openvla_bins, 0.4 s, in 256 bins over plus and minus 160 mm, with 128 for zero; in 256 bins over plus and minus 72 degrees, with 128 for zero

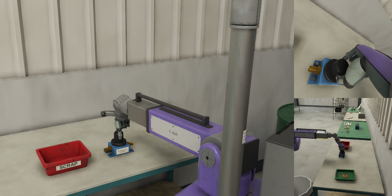R -136 182 1615, 0 95 30, -10 -30 95, 18, tips 12 20 121, 22 72 124, 7 33 70, -8 28 64, -17 31 56. Camera 759, 1 -95 -31

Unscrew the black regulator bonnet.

127 128 127 128 56 105 7 128 126 129 128 128 128 128 128 128 128 128 128 128 128 128
